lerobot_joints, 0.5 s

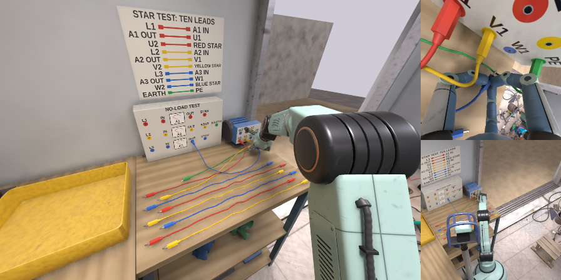R joints 32 15 88 16 27 49, 588 -328 883, 54 -30 -79, -8 -95 31, 7, tips 0 -13 133, 7 4 130, -10 8 133. Torso joints 40. Base. Head -24 30. Camera 101 173 1307, 79 -35 -51, -41 -91 0
{"j1.pos": 31.8, "j2.pos": 15.2, "j3.pos": 88.2, "j4.pos": 15.6, "j5.pos": 27.2, "j6.pos": 49.0, "grip.pos": 5, "thumb_x.pos": 0.0, "thumb_y.pos": -13.5, "thumb_z.pos": 132.9, "index_x.pos": 6.7, "index_y.pos": 3.8, "index_z.pos": 130.4, "middle_x.pos": -10.3, "middle_y.pos": 7.9, "middle_z.pos": 133.0, "t1.pos": 40.2, "forward.pos": 0.0, "left.pos": 0.0, "turn_left.pos": 0.0, "pan.pos": -24.1, "tilt.pos": 30.5}

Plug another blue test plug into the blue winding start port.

{"j1.pos": 33.4, "j2.pos": 13.2, "j3.pos": 87.6, "j4.pos": 16.6, "j5.pos": 30.1, "j6.pos": 47.3, "grip.pos": 0, "thumb_x.pos": 0.0, "thumb_y.pos": -10.5, "thumb_z.pos": 130.9, "index_x.pos": 5.5, "index_y.pos": 2.9, "index_z.pos": 130.3, "middle_x.pos": -7.3, "middle_y.pos": 4.0, "middle_z.pos": 130.1, "t1.pos": 40.2, "forward.pos": -0.1, "left.pos": 0.0, "turn_left.pos": 0.0, "pan.pos": -24.0, "tilt.pos": 30.5}
